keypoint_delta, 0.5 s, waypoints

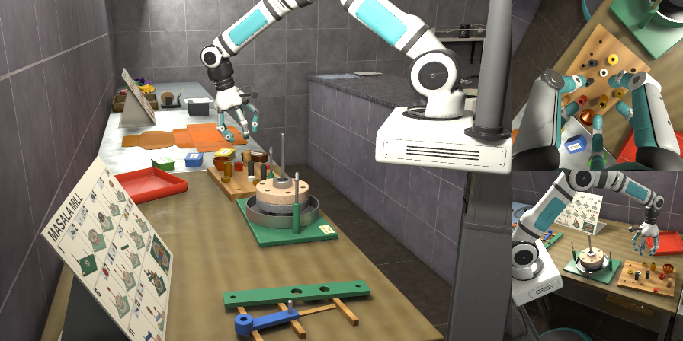R -52 342 1492, 28 96 6, -96 29 -5, 66, tips 0 -42 147, 38 -13 147, 24 33 147, -24 33 147, -39 -13 147. Base. Camera 1375, 0 30 95, 100 1 0

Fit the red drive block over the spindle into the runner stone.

R509589616501496435501502496t500500500i500500500m500500500r500500500l500500500
